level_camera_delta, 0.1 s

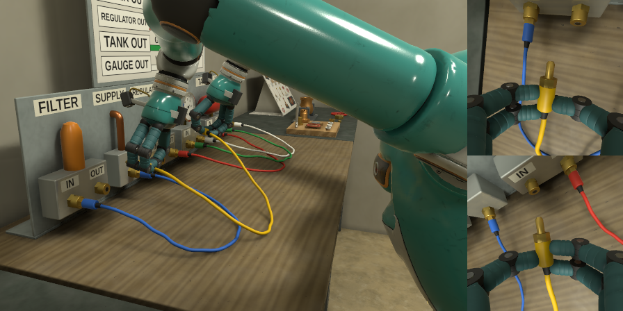R -69 189 887, -43 90 4, 62 26 74, 8, tips 0 -14 129, 12 12 130, -12 11 130. L -158 211 659, -29 94 -17, 21 23 95, 8, tips 0 14 128, 12 -12 130, -12 -10 129. Base. Camera 325, 0 26 97, 100 -1 0

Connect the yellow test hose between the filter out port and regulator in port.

R489509500498487503492t500516490i500486493m500487493 L487522519499508497492t500481487i500519489m500517490 B500500500
